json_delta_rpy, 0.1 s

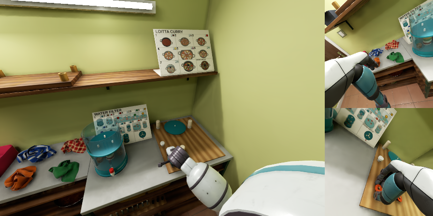R 502 -378 30, -1 -11 -99, 91 -42 4, 21, tips 21 36 153, 34 77 154, 9 78 154. L 550 372 286, 0 0 -100, -100 0 0, 119, tips 21 13 152, 30 -130 154, 6 -130 154. Base. Head -33 31. Camera 118 -49 761, 72 -47 -52, -55 -84 0

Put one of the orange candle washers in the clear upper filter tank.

{"right": {"position": {"x": -0.2, "y": 0.0, "z": 5.6}, "grip": 0.04}}
